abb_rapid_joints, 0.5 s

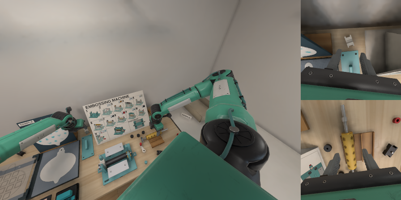R joints 77 73 -115 119 66 -60 -21, 402 -386 73, 0 0 -100, -96 27 0, 57. L joints 83 8 -113 59 -94 46 25, 761 -4 110, 31 -18 -93, -53 -85 -1, 47. Torso joints 773. Base. Camera 117 -60 752, 54 -52 -66, -69 -73 0
T_ROB_R: MoveAbsJ [76.9,73.4,-115.1,119.5,65.7,-60.0,-20.6], vmax, fine, tool0;
T_ROB_R: g_MoveTo 56.6;
T_ROB_L: MoveAbsJ [82.7,7.9,-112.7,58.9,-94.0,46.4,24.9], vmax, fine, tool0;
T_ROB_L: g_MoveTo 47.1;
Set_torso [773.2];
Set_base [0.0,0.0,0.0];

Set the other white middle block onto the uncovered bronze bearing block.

T_ROB_L: MoveAbsJ [77.7,3.6,-111.1,48.0,-91.7,44.8,17.8], vmax, fine, tool0;
